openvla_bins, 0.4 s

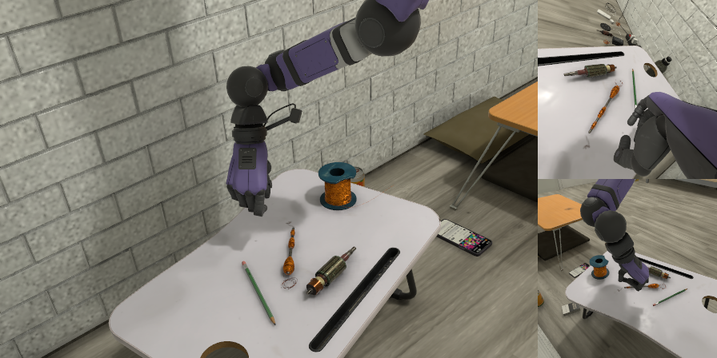R -8 51 1125, 18 66 73, -17 75 -64, 5, tips 17 30 104, 18 65 105, 6 36 87, -9 31 78, -18 32 70. Base. Camera 997, -10 -83 -54

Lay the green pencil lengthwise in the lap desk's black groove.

122 148 105 115 174 156 15 128 128 128 128 128 128 128 128 128 128 128 128 128 128 128 128 128 128
